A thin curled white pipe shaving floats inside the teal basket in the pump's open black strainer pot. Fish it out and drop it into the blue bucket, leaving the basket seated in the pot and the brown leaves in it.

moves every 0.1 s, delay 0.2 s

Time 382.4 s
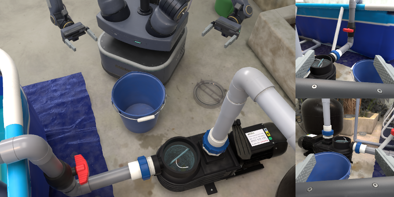C557 R426730477567508426427488432110e380651544 L572714468433507426427507568110e585658564

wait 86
L494498499502499500500
L487496496504497500500
L476493490507493500500
L467492484510490500496
L463496476512488500500
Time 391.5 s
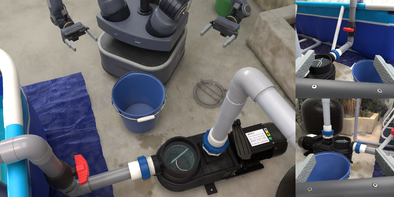C557 R426730477567508426427488433110e380651544 L570713467434509425425505566110e583656564

L461500468514487500495
L466505462514487500500
L471508459514488500500
L476511459513488501500
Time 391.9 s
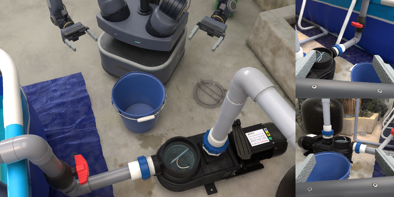C557 R426730477567508426427488433110e380651544 L555711457447523418415494553105e571643558

L481512461512488501500
L484514462512489500496e501486449
L486516461512489500500e477473432
L487518458512489500500e457470423
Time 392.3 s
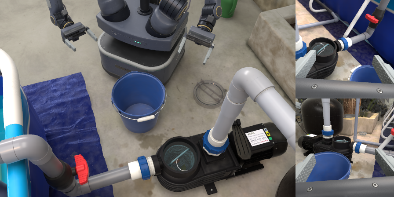C557 R426730477567508426427488433110e380651544 L545716441461539416408485536105e574639546

L490520455512488500500
L491522453513487500496
L492524453514487500500
L494525454514487500500
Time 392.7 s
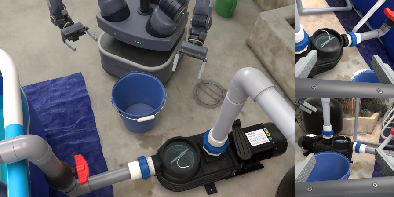C557 R426730477567508426427488433110e380651544 L540724424474554420404480517101e559629516

L496526454514487500500
L497526456513487500497
L499524461511488500500
L500522464511489500500
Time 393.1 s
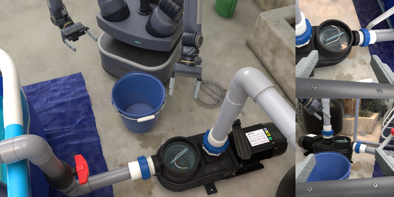C557 R426730477567508426427488433110e380651544 L537736404489571430402479494097e540630490

L501523463511489499500e523529463
L501527460513488500496e514535458
L499533460514488500500e504541454
L501533463514488500500e498544457
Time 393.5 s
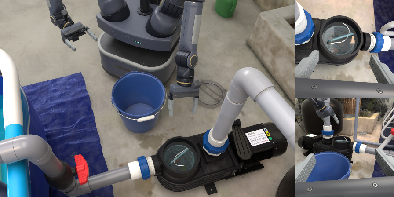C557 R426730477567508426427488433110e380651544 L537747389500582442405482474094e545640474

L501536464514487500500
L501538466514487500500
L502539471513488500500e495562464
L503540477512488500500e495565470
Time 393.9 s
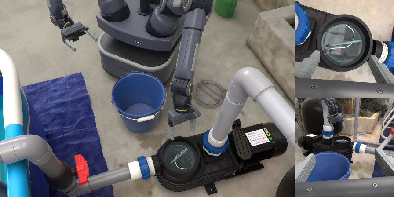C557 R426730477567508426427488433110e380651544 L537762373508592462412489454090e545659455

L504532485509490500500e496555480
L501521493506494500500e495538488
L502511498503497500500e498520495
hold
